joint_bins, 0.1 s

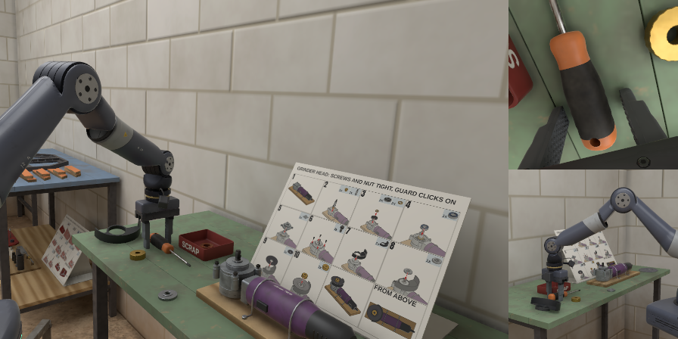R joints -49 56 62 0 62 -63, 439 429 14, 1 0 -100, -93 -37 -1, 54. Torso joints 453. Camera 348 -617 411, 32 93 -17, 95 -32 6

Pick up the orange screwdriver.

128 128 128 128 128 128 32 128
